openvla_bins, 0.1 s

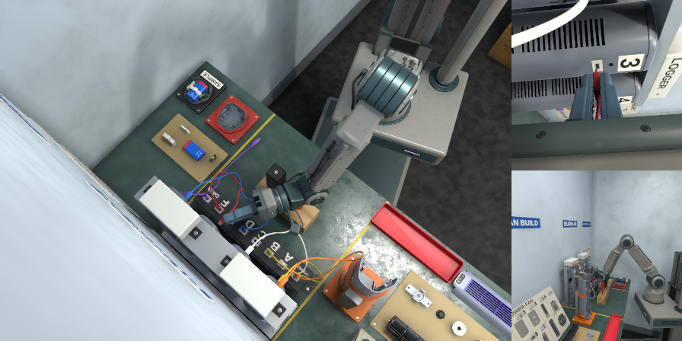R -68 120 1130, -94 33 -8, -4 -35 -94, 7. Camera 1351, -5 -34 -94

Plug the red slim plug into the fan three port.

128 128 128 128 128 128 1
